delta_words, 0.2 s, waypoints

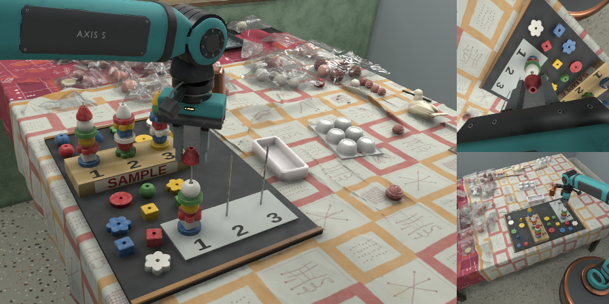R -39 447 717, 0 100 0, -99 0 14, 33. Camera 636, 3 52 85, 100 -7 0

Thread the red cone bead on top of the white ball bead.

R right 2 down 2 tipaway 0 close 10
